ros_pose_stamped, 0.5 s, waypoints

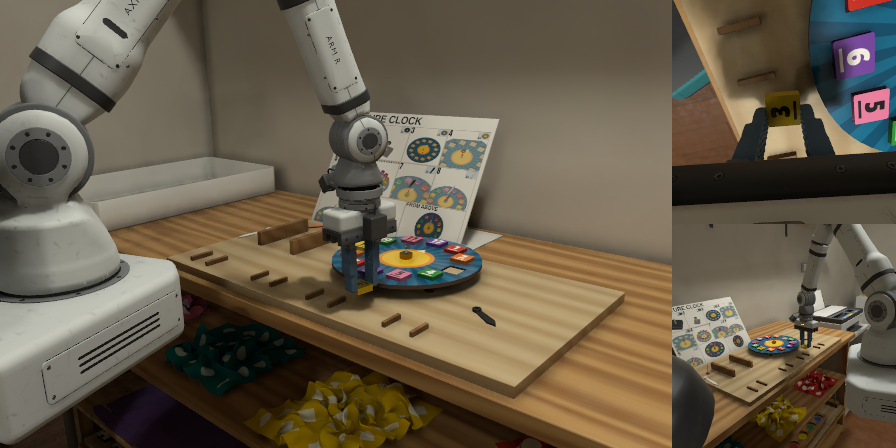R 376 -279 860, 1 0 -100, 89 -46 1, 31. Base. Camera -443 -612 1201, 88 40 -27, 41 -91 -3
pose: {position: {x: 0.3758, y: -0.2787, z: 0.8604}, orientation: {x: 0.854, y: 0.519, z: 0.002, w: 0.003}}
gripper: {position: 0.0310}
base: {forward: 0.0000, left: 0.0000, turn_left: 0.000}

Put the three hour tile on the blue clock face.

pose: {position: {x: 0.4112, y: -0.3047, z: 0.8952}, orientation: {x: 0.984, y: 0.179, z: 0.004, w: 0.002}}
gripper: {position: 0.0210}
